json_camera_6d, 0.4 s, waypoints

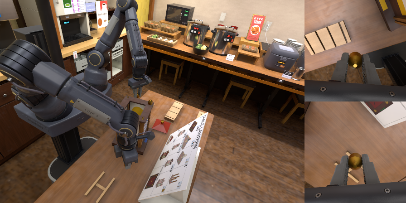R -103 246 659, -11 78 61, 40 60 -69, 23. L -92 -39 1020, -11 79 61, -78 32 -55, 23. Base. Camera 772, 11 -78 -61
{"right": {"position": [-0.103, 0.246, 0.659], "rotation": [0.910, -0.168, 0.380, 0.400, 0.600, -0.693], "gripper": 0.023}, "left": {"position": [-0.092, -0.039, 1.020], "rotation": [0.622, 0.531, -0.576, -0.776, 0.316, -0.546], "gripper": 0.023}, "base": [0.000, 0.000, 0.000]}

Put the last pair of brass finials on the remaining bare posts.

{"right": {"position": [-0.069, 0.136, 0.692], "rotation": [0.644, -0.408, 0.647, 0.756, 0.467, -0.458], "gripper": 0.018}, "left": {"position": [-0.109, -0.063, 0.931], "rotation": [0.896, 0.345, -0.280, -0.431, 0.514, -0.742], "gripper": 0.018}, "base": [0.000, 0.000, 0.000]}
